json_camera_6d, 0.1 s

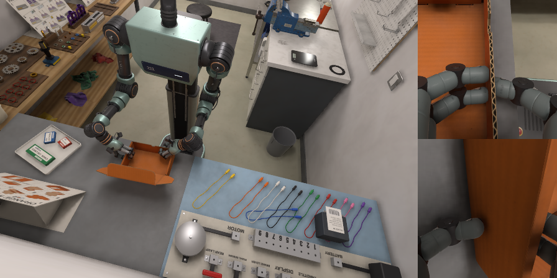R -432 104 1136, 48 63 61, 86 -20 -46, 11, tips 0 -12 125, 12 16 129, -12 16 130. L -261 63 1159, -80 21 57, 22 -78 59, 0, tips 0 10 129, 12 -5 130, -12 -5 130. Base. Camera 1914, 10 -55 -83
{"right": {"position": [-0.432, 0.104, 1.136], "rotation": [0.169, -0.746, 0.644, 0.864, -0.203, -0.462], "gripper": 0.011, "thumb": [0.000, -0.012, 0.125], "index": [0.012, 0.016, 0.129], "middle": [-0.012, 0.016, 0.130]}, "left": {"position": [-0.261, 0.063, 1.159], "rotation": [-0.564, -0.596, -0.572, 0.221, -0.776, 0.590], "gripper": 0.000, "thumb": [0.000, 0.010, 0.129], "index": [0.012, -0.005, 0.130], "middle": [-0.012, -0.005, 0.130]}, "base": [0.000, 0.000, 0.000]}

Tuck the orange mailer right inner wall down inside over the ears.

{"right": {"position": [-0.431, 0.109, 1.140], "rotation": [0.155, -0.630, 0.761, 0.917, -0.196, -0.349], "gripper": 0.000, "thumb": [0.000, -0.005, 0.124], "index": [0.012, 0.008, 0.124], "middle": [-0.012, 0.008, 0.124]}, "left": {"position": [-0.261, 0.063, 1.160], "rotation": [-0.561, -0.597, -0.573, 0.226, -0.776, 0.588], "gripper": 0.000, "thumb": [0.000, -0.006, 0.118], "index": [0.012, 0.009, 0.120], "middle": [-0.012, 0.008, 0.122]}, "base": [0.000, 0.000, 0.000]}
